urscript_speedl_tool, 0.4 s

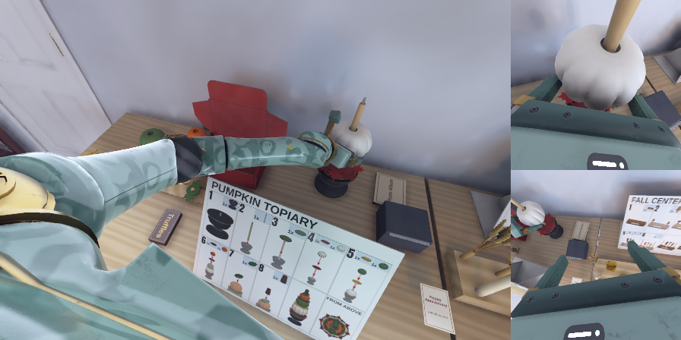R 597 265 208, -1 76 64, 100 0 3, 110. L 255 503 504, 62 55 56, 67 0 -74, 108. Base. Head 33 50. Camera 1476, 0 76 64, 100 0 0

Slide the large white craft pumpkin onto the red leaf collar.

speedl(in_tool([0.000, 0.000, 0.000, 0.00, 0.00, 0.00]), a=5) # right
rq_move(1) # right
speedl(in_tool([-0.098, 0.000, 0.065, 0.00, 0.00, 0.00]), a=5) # left
rq_move(28) # left
set_base([0.000, 0.000, 0.000])
set_head([0.00, 0.00])
